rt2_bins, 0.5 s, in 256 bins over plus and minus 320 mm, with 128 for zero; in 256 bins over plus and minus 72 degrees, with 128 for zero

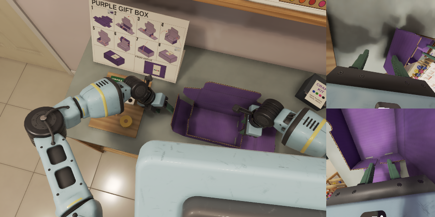R 517 -113 80, 0 4 -100, 100 5 1, 37. L 498 220 76, 1 -54 -84, 3 -84 54, 65. Base. Camera 214 151 977, 31 8 -95, 27 -96 0

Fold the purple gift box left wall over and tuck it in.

0 128 128 128 128 128 128 166 129 105 133 117 128 128 104 128 128 128
